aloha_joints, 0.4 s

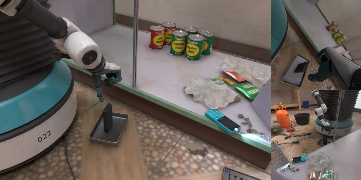R joints -17 22 93 41 -10 -37, 222 -347 183, 3 -12 -99, 96 30 -1, 46, tips 15 5 125, 15 88 125, 6 44 74, -10 40 66, -22 39 60. Torso joints 20. Camera -245 -794 630, 68 47 -57, 58 -81 2
[-0.305, 0.379, 1.625, 0.718, -0.172, -0.651, 0.48, 0.015, 0.005, 0.125, 0.015, 0.088, 0.125, 0.006, 0.044, 0.074, -0.010, 0.040, 0.066, -0.022, 0.039, 0.060, 0.020]

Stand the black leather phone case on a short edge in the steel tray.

done
